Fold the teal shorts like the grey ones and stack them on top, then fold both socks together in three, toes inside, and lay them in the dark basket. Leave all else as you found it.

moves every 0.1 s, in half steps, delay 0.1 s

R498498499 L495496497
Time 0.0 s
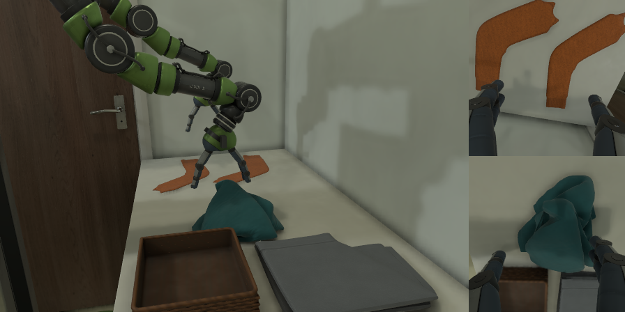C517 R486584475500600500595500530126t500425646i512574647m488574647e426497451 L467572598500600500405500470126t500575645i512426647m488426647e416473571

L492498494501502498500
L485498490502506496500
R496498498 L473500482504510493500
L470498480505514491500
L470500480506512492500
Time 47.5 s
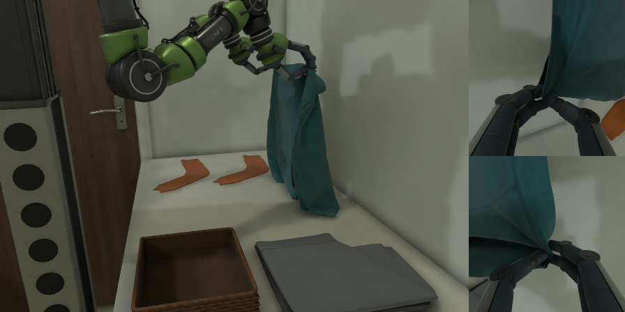C517 R546513493586544527542410513000t500494641i512509646m488508645e445511433 L526513556586544527458590487000t500502641i512493645m488498643e411511531

R452534484498500508500 L452534484496500507500
R452536484498500508500 L452536484498500508500
R452538484497500510500 L449540485498500508500
R450542483495500509500 L449540485497500510500
R447544484495500509500 L447544484497500510500
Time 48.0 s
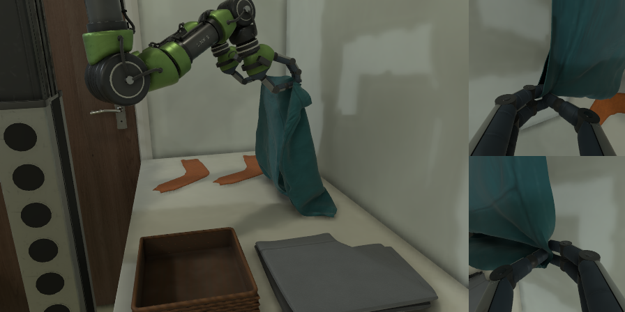C517 R535521490583550526547413515000t500493641i512509646m488508645e437512427 L516521552583549526453587485000t500502641i512493645m488498643e400512530

R446546483497500510500 L448546482497500510500
R447548482497500510500 L446548483497500510500
R447548482497500510500 L446548483497500510500
R446550483497500510500 L446550483497500510500
R446552483497500510500 L447552482497500510500
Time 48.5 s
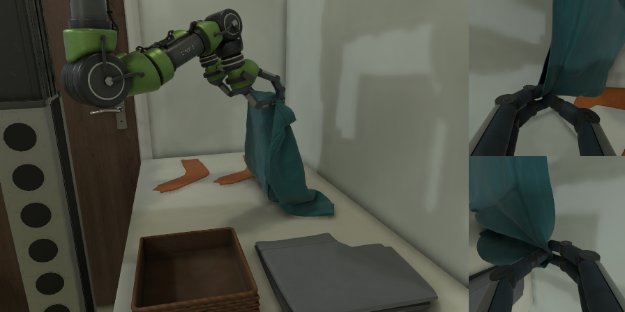C517 R524532486579556524554417517000t500493641i512509646m488508645e429511420 L504532549579556525446583483000t500502641i512493645m488498643e389511528

R444552482496500512500 L447552482496500512500
R444552482496500512500 L444554482496500512500
R447554482496500512500 L444554482496500512500
R447556482496500512500 L444556482496500512500
R446556483496500512500 L446554483496500512500
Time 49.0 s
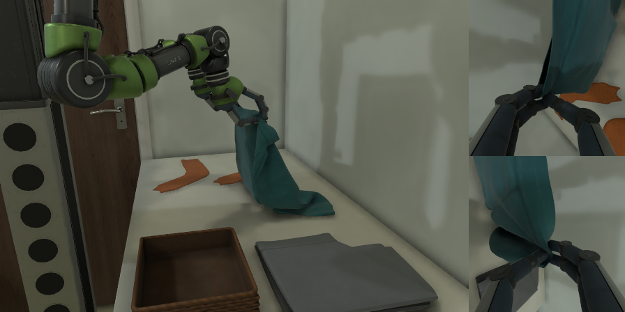C517 R512544482574563523560422519000t500493641i512509646m488508645e423510412 L492544545574563523440577481000t500502641i512493645m488498643e378509527

R446556483496500512500 L446556483496500512500
R446556483496500512500 L447556484496500512500
R448556482498500513500 L447558484496500512500
R448556482498498513500 L447556484496500512500
R450556483496498512500 L450556483496500512500
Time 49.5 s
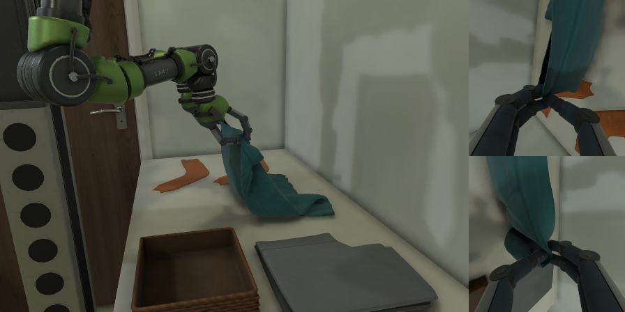C517 R500557479568570521567429521000t500493641i512509645m488508645e419508406 L481557542568570521433571479000t500502641i512493645m488498643e369506528

R450556483496500512500 L450556483496500512500t500486492
R452554484496500512500 L452556484496500512500
R452554484496500512500 L454554485496500512500
R454554485497500510500 L453554487497500510500
R455552486497500510500 L455552486495500509500
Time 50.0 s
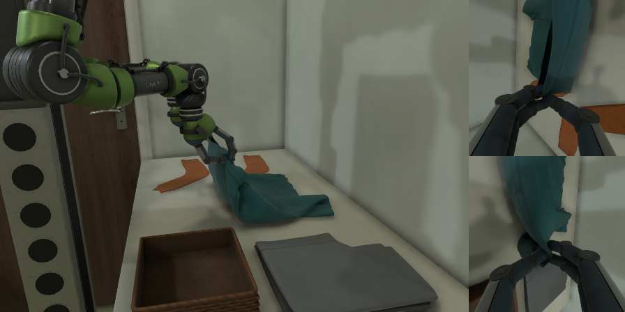C517 R489570475562576519573435523000t500493641i512509645m488508645e417507400 L470570538561576519427564477000t500502641i512493645m488498643e364504528

R457552487498500508500 L455552486496500507500
R458550485498500508500 L457550487496500507500
R460550486499500506500 L461550489499500506500
R463548488499500506500 L463548488499500506500
R465546489499498506500 L463548488499500506500
